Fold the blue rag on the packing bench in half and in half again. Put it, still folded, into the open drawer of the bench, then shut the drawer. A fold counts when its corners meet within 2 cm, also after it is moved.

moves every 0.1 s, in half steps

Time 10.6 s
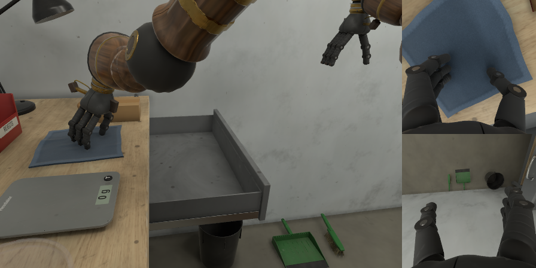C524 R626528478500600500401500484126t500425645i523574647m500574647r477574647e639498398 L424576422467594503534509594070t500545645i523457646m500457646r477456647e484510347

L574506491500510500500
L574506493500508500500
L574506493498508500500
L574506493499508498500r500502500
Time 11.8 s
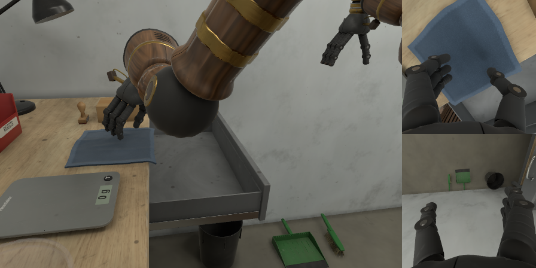C524 R626528479500600500401500484126t500425645i523574647m500574647r477574647e639498398 L448567420466594505549514586070t500545645i523457646m500457646r477458646e492522335

L518476500484526507500
L518488502482528508500
L518492504482530508500
L520494503484530508500
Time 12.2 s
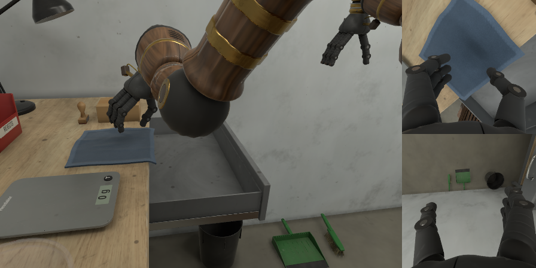C524 R626529479500600500401500484126t500425645i523574647m500574647r477574647e639498398 L452565420461592500565528571070t500545645i523457646m500457646r477457647e496523338

L520494503484528508500
L520494501483528510500
L520494501484530508500
L518496500482530508500
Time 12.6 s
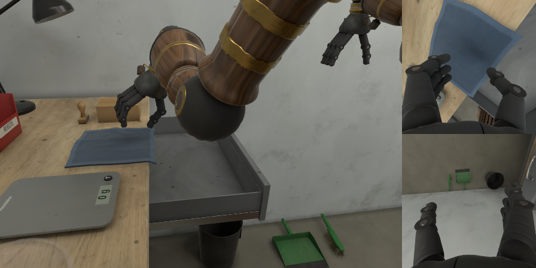C524 R626528478500600500401500484126t500425645i523574647m500574647r477574647e639498398 L455564421455589498575539553070t500544645i523457646m500457646r477457647e501526339

L518496502482528508500
L520494503484528508500
L520494501484530508500
L518496500484530508500
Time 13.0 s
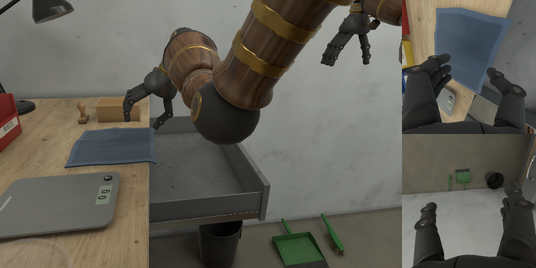C524 R626529479500600500401500484126t500425645i523574647m500574647r477574647e639498398 L460562421449586497582550526070t500544645i523457646m500457646r477457647e507527340

L518496500484528508500
L518494500484528508500
L518496500484528508500
L512498501488518506500
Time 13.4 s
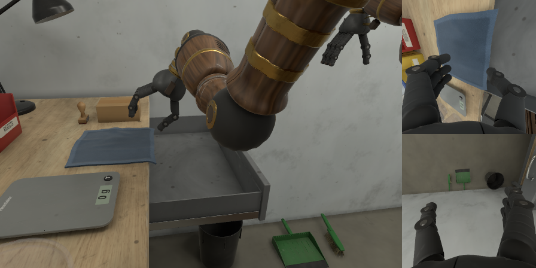C524 R626528479500600500401500484126t500425645i523574647m500574647r477574647e639498398 L464562421443582498582557503070t500544645i523457646m500457646r477457647e513529340

hold
hold
hold
L516512502501496515500t500492500i500509500m500509500r500508500
L536524504498492528500t500488500i500512500m500512500r500512500
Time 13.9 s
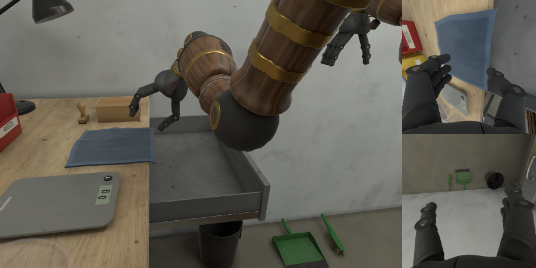C524 R626528478500600500401500484126t500425645i523574647m500574647r477574647e639498398 L465562422440580498580560503067t500543645i523459646m500459646r477458647e516530340

L548532507496490534500t500488500i500512500m500512500r500512500
L545532509498490536500t500488500i500511500m500511500r500512500
L536540506498492536500t500492498i500504499m500504499r500504499
L522548503496494534500t500497500i500502500m500502500r500503500
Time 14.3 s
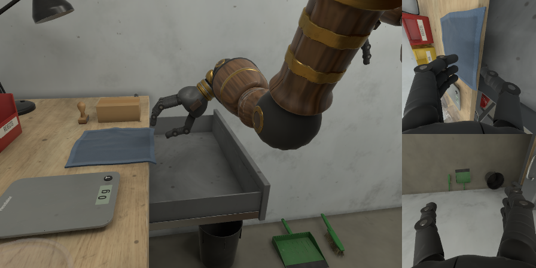C524 R626529479500600500401500484126t500425645i523574647m500574647r477574647e639498398 L473570423421561491561579506041t500530645i523472646m500472646r477472647e532531344

L508554502497494530500t500493498i500504499m500504499r500504499
L496558499498494528500t500482495i500510498m500510498r500511498
L481550495499494522500t500497500i500501500m500501500r500502500
L463532493499496514500t500489498i500505500m500505500r500506499
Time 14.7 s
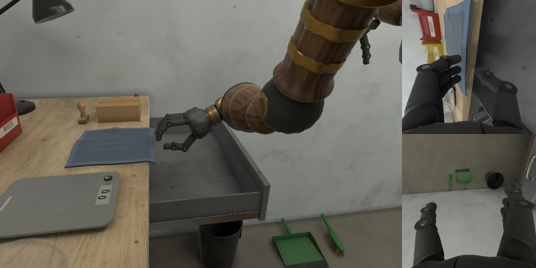C524 R626528479500600500401500484126t500425645i523574647m500574647r477574647e639498398 L473581423411543485543590507024t500519642i523478645m500478645r477478645e533526351

L453516491t500508503i500497502m500497502r500496501
L459506490
L473500494i500497501m500497501
L490498498
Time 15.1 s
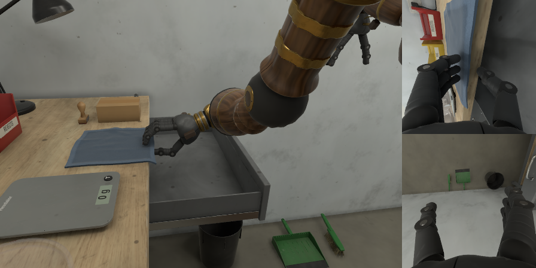C524 R626528478500600500401500484126t500425645i523574647m500574647r477574647e639498398 L464583421410541485541591507032t500525645i523475647m500475647r477475646e528525352

L498498500
hold
hold
L500490498t500495500i500506500m500506500r500504500
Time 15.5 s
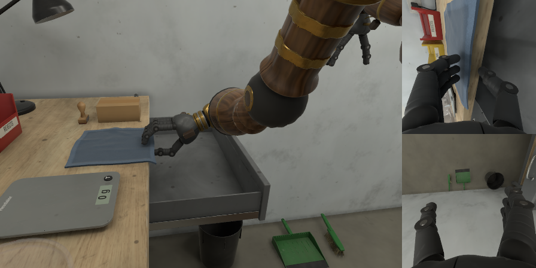C524 R626529479500600500401500484126t500425645i523574647m500574647r477574647e639498398 L464583422410541485541591507035t500527645i523475647m500475647r477475646e528526352

L500478498
L500474498t500495500r500504500
L502474499t500495500i500506500m500506500r500504500
L502474500t500495500i500506500m500506500r500504500
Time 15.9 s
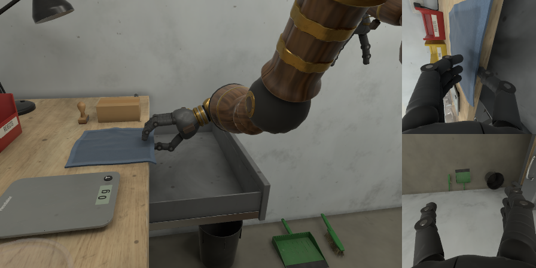C524 R626528478500600500401500484126t500425645i523574647m500574647r477574647e639498398 L464578421410541485541591507023t500522645i523481647m500481647r477479646e529527350

L500478500t500495500i500506500m500506500r500504500
L500486500t500495500i500506500m500506500r500504500
Lt500495500i500506500m500506500r500504500
Lt500495500i500506500m500506500r500504500
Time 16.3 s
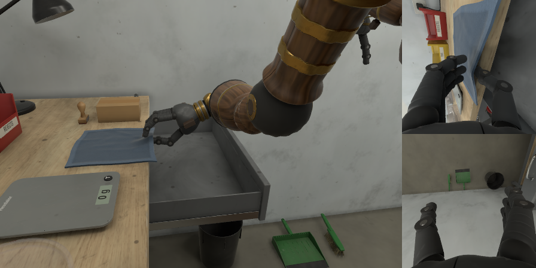C524 R626528479500600500401500484126t500425645i523574647m500574647r477574647e639498398 L464575421410541485541591507011t500516645i523488647m500488647r477483646e529528349

Lt500495500i500506500m500506500r500504500
Lt500495500i500506500m500506500r500504500
Lt500495500i500506499m500506499r500504500
Lt500494499i500506499m500507499r500505500
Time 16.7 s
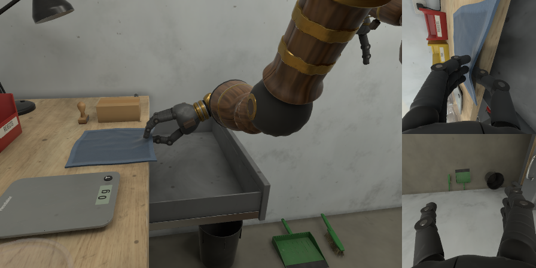C524 R626528479500600500401500484126t500425645i523574647m500574647r477574647e639498398 L464575422410541485541591507002t500513646i523495647m500493648r477488646e529528349

Lt500493499i500505500m500507499r500505500
Lt500498499m500503499r500505500
Lr500505500
Lr500505500
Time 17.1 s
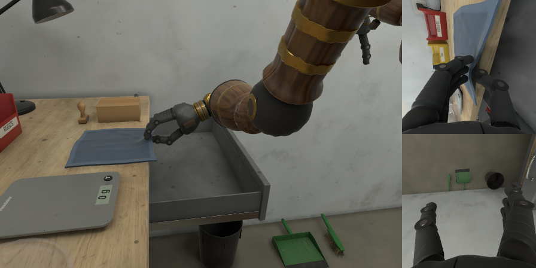C524 R626528479500600500401500484126t500425645i523574647m500574647r477574647e639498398 L464575422410541485541591507002t500513646i523499647m500493648r477493647e529528349

Lr500505500
Lr500505500
Lt500493497i500503498m500506497r500501499
Lt500489496i500505498m500508497r500502498
